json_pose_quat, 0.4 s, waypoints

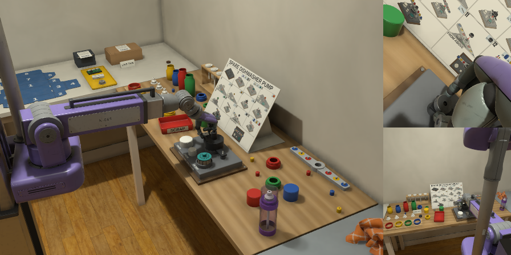R 668 134 914, -1 0 -100, 96 29 -1, 6, tips 14 29 121, 16 65 123, 6 35 85, -8 31 76, -18 32 68. Base. Camera 207 -1366 1856, 22 84 -50, 96 -28 -5
{"arm": {"position": [0.668, 0.134, 0.914], "rotation": [0.005, -0.594, -0.804, 0.003], "gripper": 0.006, "thumb": [0.014, 0.029, 0.121], "index": [0.016, 0.065, 0.123], "middle": [0.006, 0.035, 0.085], "ring": [-0.008, 0.031, 0.076], "little": [-0.018, 0.032, 0.068]}, "base": [0.000, 0.000, 0.000]}

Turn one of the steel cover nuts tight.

{"arm": {"position": [0.668, 0.135, 0.914], "rotation": [0.000, -0.868, -0.497, 0.000], "gripper": 0.000, "thumb": [0.017, 0.046, 0.115], "index": [0.018, 0.048, 0.118], "middle": [0.007, 0.033, 0.078], "ring": [-0.008, 0.029, 0.071], "little": [-0.016, 0.031, 0.062]}}
